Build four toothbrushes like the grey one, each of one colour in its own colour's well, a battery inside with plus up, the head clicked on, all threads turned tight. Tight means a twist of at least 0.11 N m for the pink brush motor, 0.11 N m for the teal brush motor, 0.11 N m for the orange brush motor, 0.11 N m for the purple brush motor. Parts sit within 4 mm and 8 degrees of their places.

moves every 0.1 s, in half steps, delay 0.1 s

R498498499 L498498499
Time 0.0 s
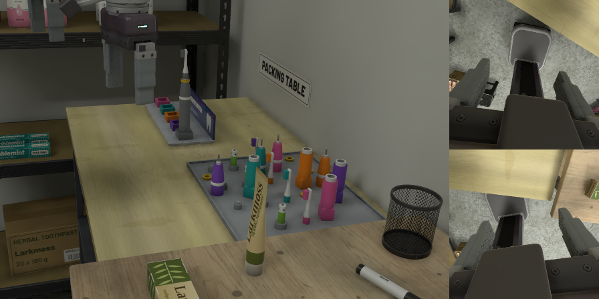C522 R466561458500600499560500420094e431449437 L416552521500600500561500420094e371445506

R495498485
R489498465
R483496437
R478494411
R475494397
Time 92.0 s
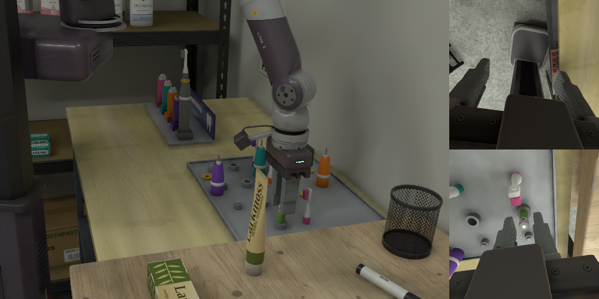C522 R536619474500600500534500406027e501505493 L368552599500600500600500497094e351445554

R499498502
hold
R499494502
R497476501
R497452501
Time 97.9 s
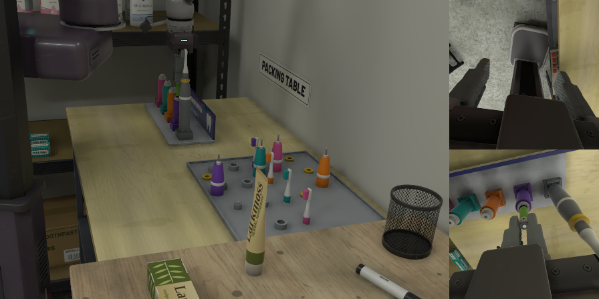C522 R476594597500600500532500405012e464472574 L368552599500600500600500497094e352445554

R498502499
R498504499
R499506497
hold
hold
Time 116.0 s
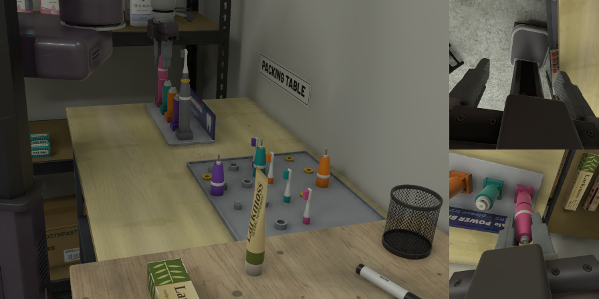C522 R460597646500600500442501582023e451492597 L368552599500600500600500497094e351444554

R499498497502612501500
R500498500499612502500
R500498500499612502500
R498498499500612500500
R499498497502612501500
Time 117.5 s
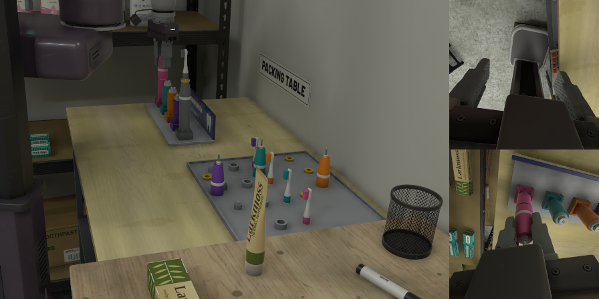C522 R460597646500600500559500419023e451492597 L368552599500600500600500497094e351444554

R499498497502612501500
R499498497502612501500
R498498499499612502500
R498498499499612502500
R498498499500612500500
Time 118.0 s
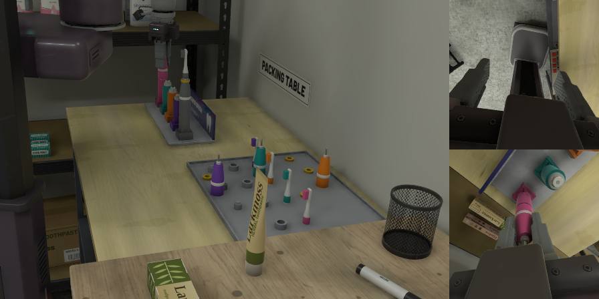C522 R460597646500600499460500408023e451492597 L368552599500600500600500497094e351444554

R499498497500614500500
R499498497502612501500
R499498497502604501500
R498498499500566500500
R498496499500524500500
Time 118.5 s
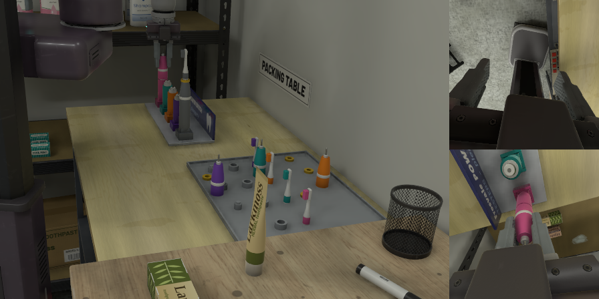C522 R460597646500600500401500486023e451492597 L368552599500600500600500497094e351444554

hold
hold
R498498499500500500514
hold
hold
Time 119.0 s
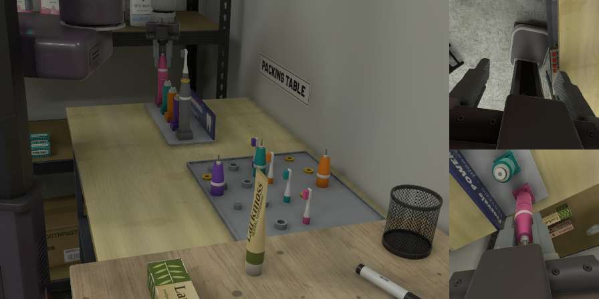C522 R460597646500600500400500497037e451492597 L368552599500600500600500497094e351444554

hold
R499498497500492500500
R499498497500454500500
R499498497500412500500
R499498497503392499500
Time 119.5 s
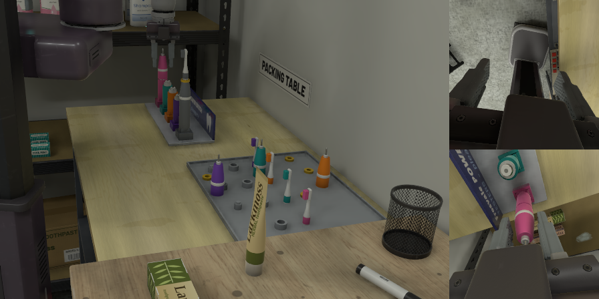C522 R460597646500600499403500474037e451492597 L368552599500600500600500497094e351444554

R499498497503388499500
R499498497500388500500
R498498499500388500500
R498498499501386498500
R499498497501388498500
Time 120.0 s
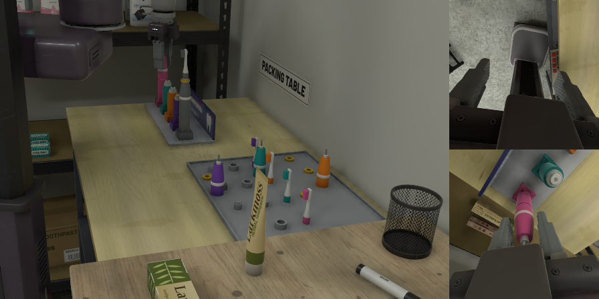C522 R460597646500600500463500407037e451492597 L368552599500600500600500497094e351444554

R499498497500388500500
R499498497500388500500
R498498499501388498500
R498498499501388498500
R499498497500388500500
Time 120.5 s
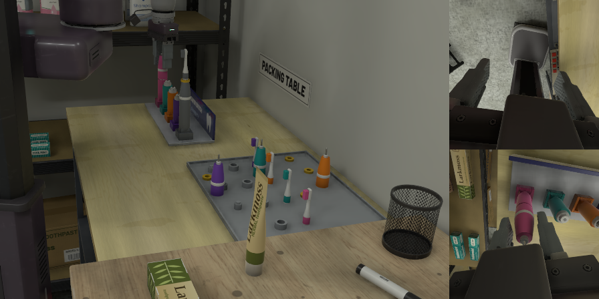C522 R460597646500600500562500422037e451492597 L368552599500600500600500497094e351444554

R499498497500388500500
R501498498501388498500
R499498497501386498500
R499496497500388500500
R498498499500388500500
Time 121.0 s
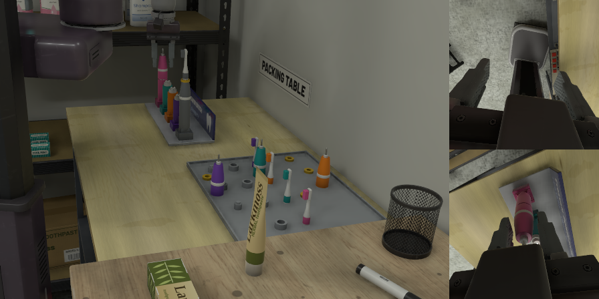C522 R460597646500600500597500525037e451492597 L368552599500600500600500497094e351444554

R498498499501388498500
R499498497501388498500
R499498497501388498500
R499498497501388498500
R498498499500388500500
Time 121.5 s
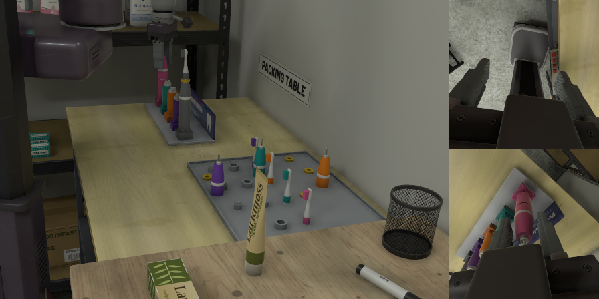C522 R460597646500600500528500596037e451492597 L368552599500600500600500497094e351444554

R498498499500388500500
R499498497501390498500
R499496497503388499500
R499498497500388500500
R499498497500396500500
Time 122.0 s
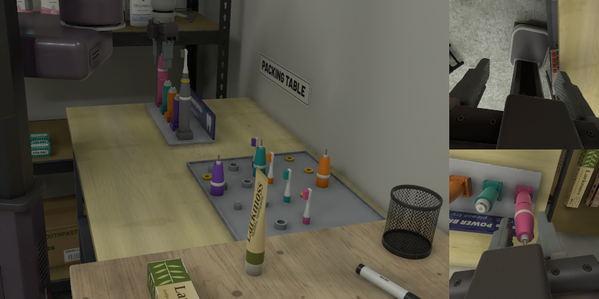C522 R460597646500600500431500572037e451492597 L368552599500600500600500497094e351444554

R499498497500434500500
hold
hold
R498498499502500501462
hold
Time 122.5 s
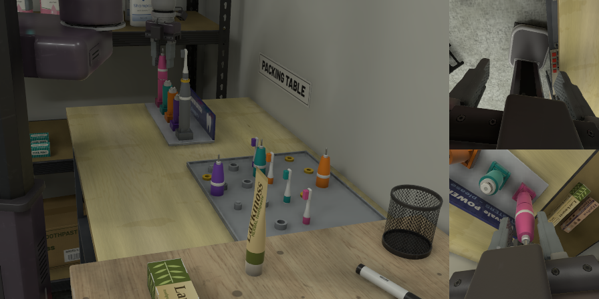C522 R460597646500600499408500540037e451492597 L368552599500600500600500497094e351444554

hold
hold
R499498497500508500500
R499498497500546500500
R499498497500588500500
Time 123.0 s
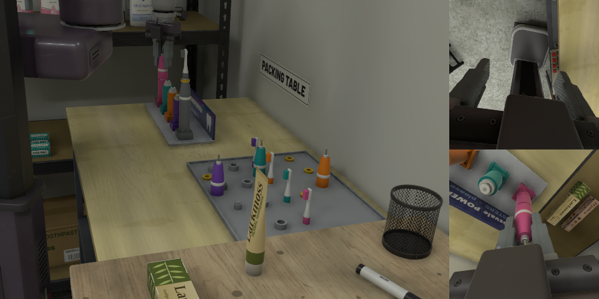C522 R460597646500600500411500545023e451492597 L368552599500600500600500497094e351444554

R499498497498608499500
R498498499498612499500
R498498499500612500500
R499498497499612502500
R499498497499612502500
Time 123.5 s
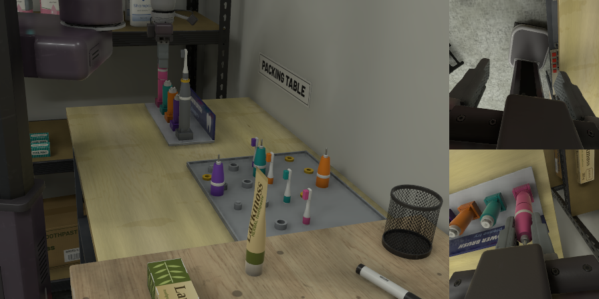C522 R460597646501600500479500598023e451492597 L368552599500600500600500497094e351444554

R499498497499612502500
R497498498500614500500
R497498498500614500500
R498498499499612502500
R498498499501612503500
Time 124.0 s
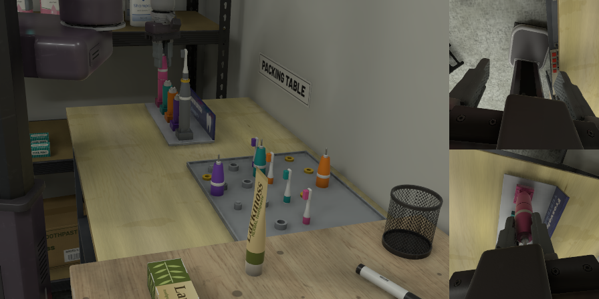C522 R460597646501600500581499559023e451492597 L368552599500600500600500497094e351444554

R499498497501612503500
R499498497501612503500
R498498499499612502500
R498498499500612500500
R498498499500612500500
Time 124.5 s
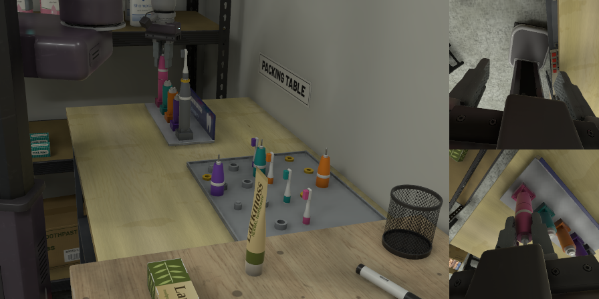C522 R460597646500600499595500470023e451492597 L368552599500600500600500497094e351444554

R498498499502614501500
R498498499502612501500
R498498499502612501500
R498498499502612501500
R498498499502612501500
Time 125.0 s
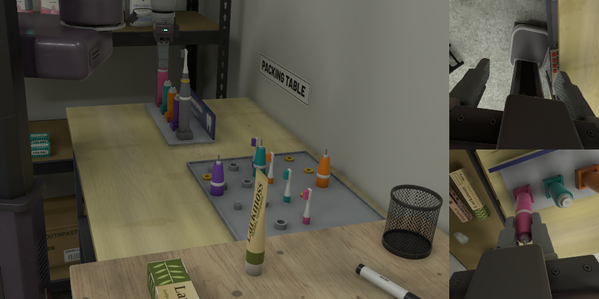C522 R460597646500600499512499401023e451492597 L368552599500600500600500497094e351444554

R498498499502612501500
R500498500502612501500
R500498500502612501500
R498498499500612500500
R498498499500612500500
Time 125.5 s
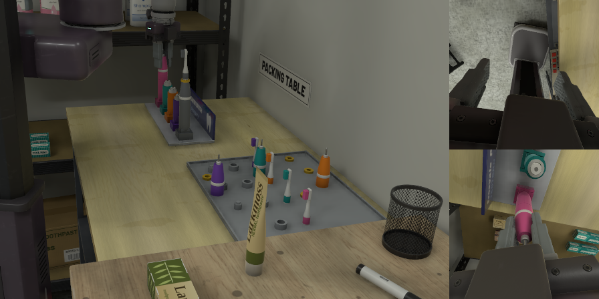C522 R460598646500600499420500440023e451492597 L368552599500600500600500497094e351444554

R499498497500604500500
R499498497500566500500
R499498497500524500500
hold
hold
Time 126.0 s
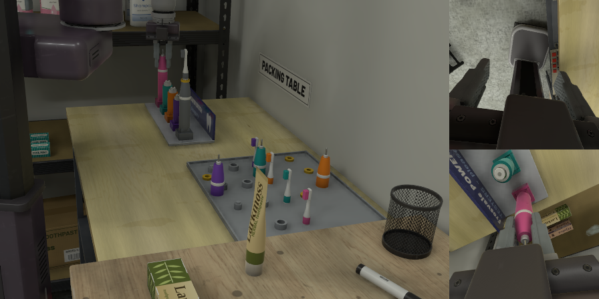C522 R460598646500600500400500497023e451492597 L368552599500600500600500497094e351444554

R499498497500500500515
hold
hold
hold
R498498499501476498500
R498498499501436498500
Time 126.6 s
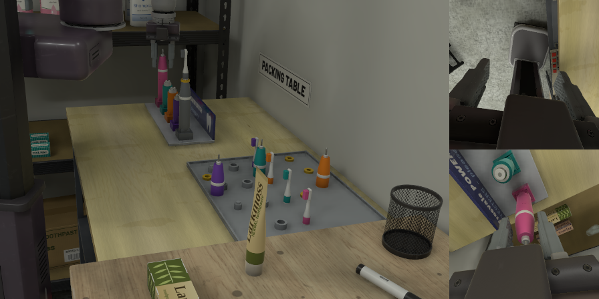C522 R460598646500600499400500497038e451492597 L368552599500600500600500497094e351444554

R498496499500406500500
R499496497500398500500
R499498497502396501500
R499498497502396501500
R499498497501396498500
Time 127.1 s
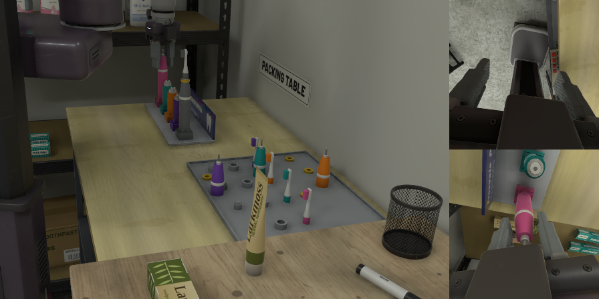C522 R460597646500600500433500426038e451492597 L368552599500600500600500497094e351444554

R499498497501396498500
R498498499500396500500
R498498499500396500500
R499498497501396498500
R499498497501396498500
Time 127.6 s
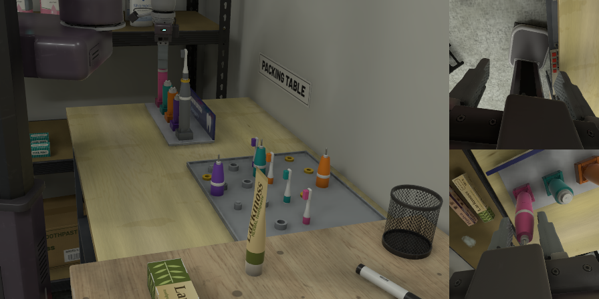C522 R460597646500600500522500402038e451492597 L368552599500600500600500497094e351444554

R499498497500396500500
R498498499500396500500
R498498499500394500500
R499498497501396498500
R499498497501396498500
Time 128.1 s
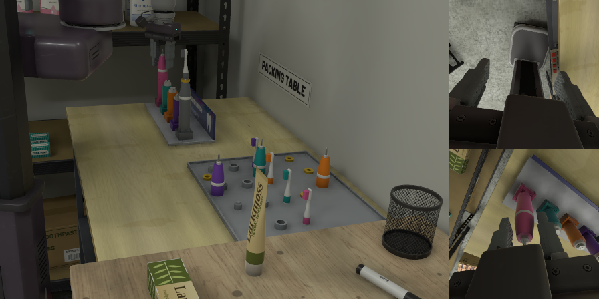C522 R460597646500600500593500464038e451492597 L368552599500600500600500497094e351444554

R499498497500396500500
R499498497500396500500
R499498497501396498500
R498498499501396498500
R498498499500396500500
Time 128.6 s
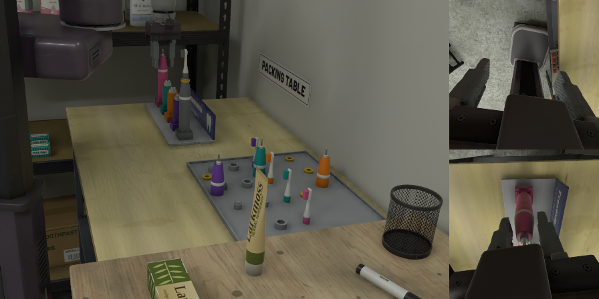C522 R460597646500600500583500556038e451492597 L368552599500600500600500497094e351444554

R499498497500418500500
R499498497500460500500
hold
hold
R499498497501502498462
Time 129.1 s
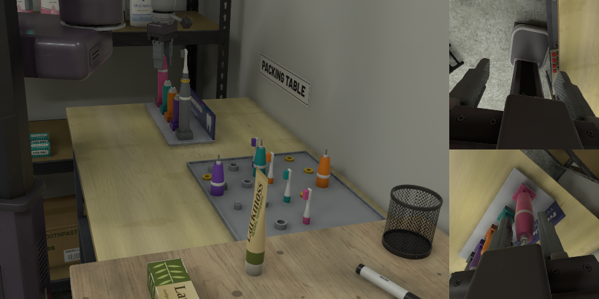C522 R460598646500600499540501592038e451492597 L368552599500600500600500497094e351444554

hold
R499498497502500501500
hold
R498498499500522500500
R498498499500560500500
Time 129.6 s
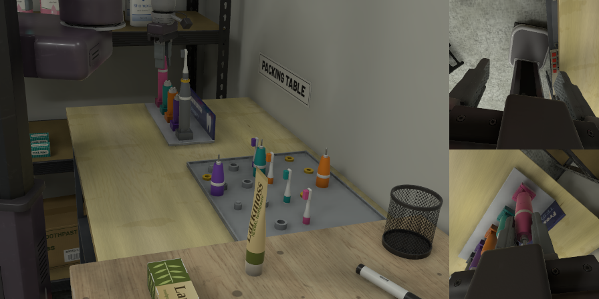C522 R460598646500600500540500592023e451492597 L368552599500600500600500497094e351444554

R498498499500588500500
R498498499500596500500
R498498499499598502500
R501498498501598503500
R499498497502598501500
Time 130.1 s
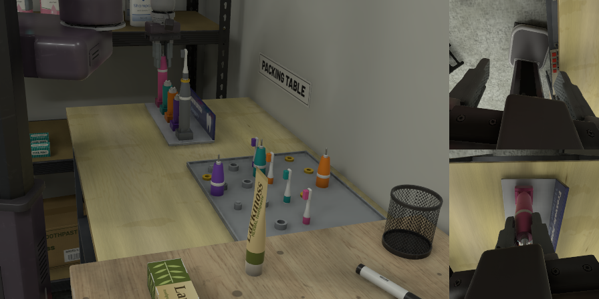C522 R460598646501600500587500549023e451492597 L368552599500600500600500497094e351444554

R498498499500598500500
R498498499500598500500
R498498499500598500500
R499498497500598500500
R499498497501596503500
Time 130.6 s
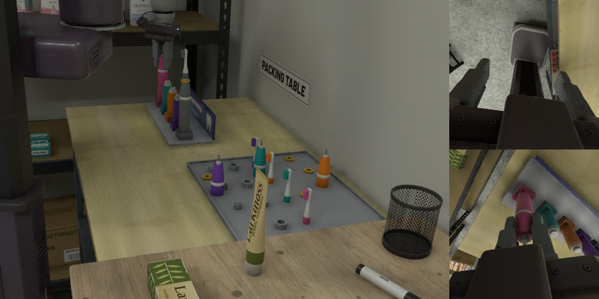C522 R460598646501600500588499452023e451492597 L368552599500600500600500497094e351444554

R499498497501598503500
R499498497500600500500
R499498497500580500500
R499500497500542500500
hold
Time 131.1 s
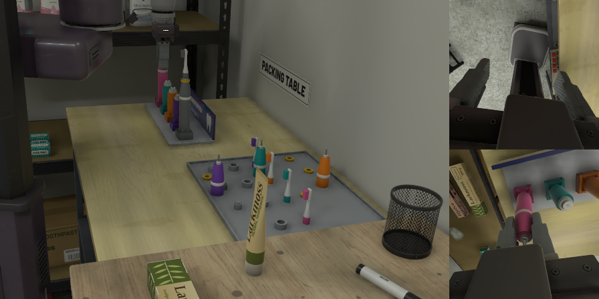C522 R460597646500600500524500403023e451492597 L368552599500600500600500497094e351444554

R501500498500504500500
hold
R499500497500502500517
hold
hold
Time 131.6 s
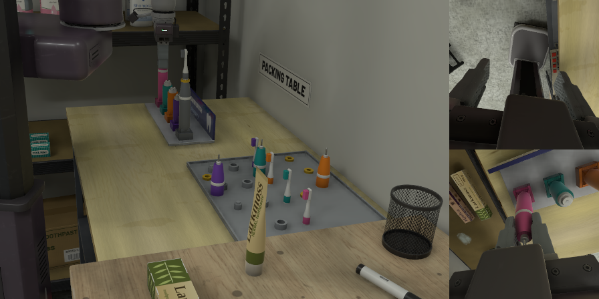C522 R460597646500600500519500402023e451492597 L368552599500600500600500497094e352444554

hold
R498484499500498500500
R498462499500492500500
R499436497500482500500
R502410494500474500500
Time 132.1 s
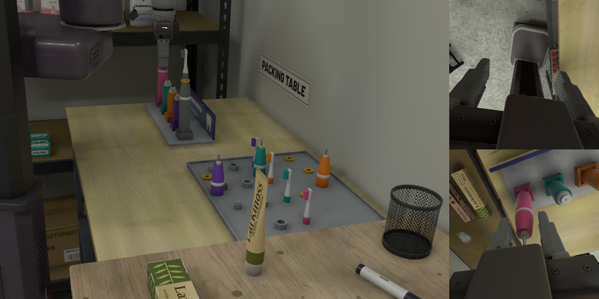C522 R460596646500600500520500402040e451490596 L368552599500600500600500497094e351444554

R513414475500468500500
R531442447500464500500
R544474424500464500500
R552496410498466499500
R555508405498468499500
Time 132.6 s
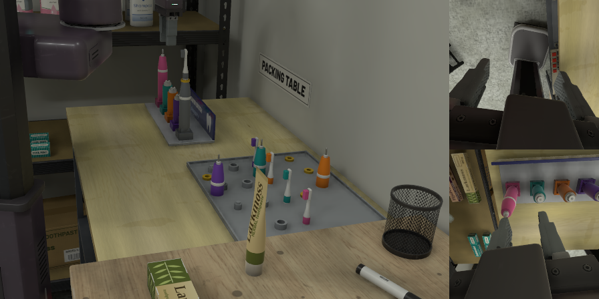C522 R466578636500600501548501412040e453474586 L368552599500600500600500497094e351444554

R557510403498468499500
R557510403499468497500
R558510402499468497500
R555510402498468499500
R556510400498468499500
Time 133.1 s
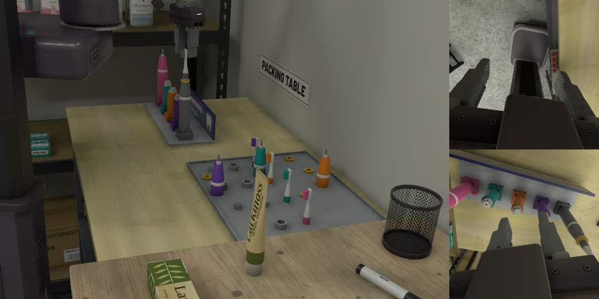C522 R481581611500600501572501430040e462468574 L368552599500600500600500497094e352444554

R557510403498468499500
R555510402497468498500
R555510402498468496500
R556510400499468497500
R556510400498466499500
